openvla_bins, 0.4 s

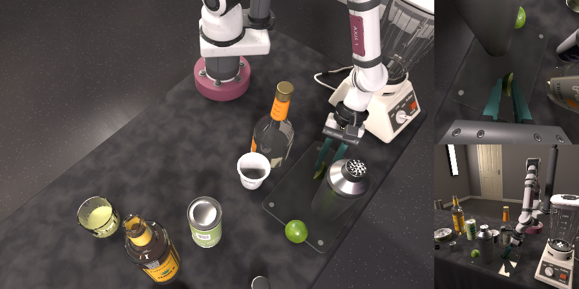R 266 59 784, -18 81 56, -90 -37 24, 20. Camera 723, -1 -53 -85

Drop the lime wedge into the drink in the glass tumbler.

128 119 114 128 128 128 58
